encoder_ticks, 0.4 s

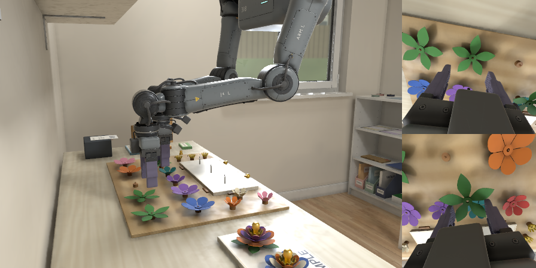R joints 5 -2 -27 83 -19 -88 40, 408 -34 76, 0 0 -100, 9 -100 0, 61. L joints 11 -4 -16 76 9 -88 6, 483 130 75, 0 0 -100, -2 -100 0, 72. Torso joints 715. Base. Camera 657 1015 381, -34 -92 -20, -94 35 -1
2111,2022,1742,2990,1837,1042,2507,61,2176,2007,1871,2907,2151,1052,2112,72,715,0,0,2048

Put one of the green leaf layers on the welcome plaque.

1952,2104,1717,3175,1901,1033,2600,51,2190,1998,1874,2863,2149,1083,2114,72,715,0,0,2048
